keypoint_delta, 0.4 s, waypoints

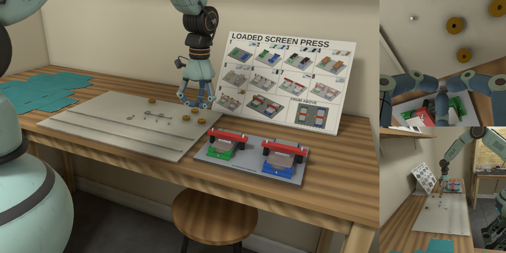R 33 342 874, 0 100 0, 97 -1 24, 14, tips 0 -15 132, 12 6 132, -15 7 133. Base. Camera 424, 1 42 91, 100 -3 0

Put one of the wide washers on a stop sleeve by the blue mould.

R615496413513501508487501487t500502499i498499499m503498498 B500500500
